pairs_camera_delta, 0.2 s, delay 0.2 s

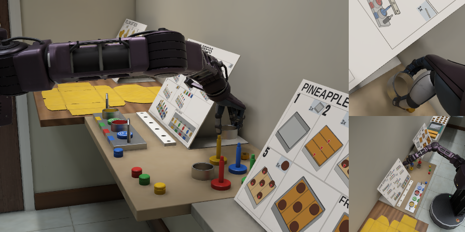R 149 35 1334, -1 96 27, 79 -16 60, 49, tips 12 7 105, 20 69 105, 6 69 105, -8 34 51, -17 33 46. Base. Camera 463, 1 -96 -27

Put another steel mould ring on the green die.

position x=-87 y=-23 z=-21 rotation rx=-0.4 ry=+0.8 rz=+0.1 grip=-15 thumb thumb_x=+1 thumb_y=+22 thumb_z=-3 index index_x=-1 index_y=-11 index_z=-2 middle middle_x=+0 middle_y=-12 middle_z=-3 ring ring_x=+0 ring_y=+0 ring_z=-3 little little_x=+0 little_y=+1 little_z=-2 | base forward=+0 left=+0 turn_left=+0.0
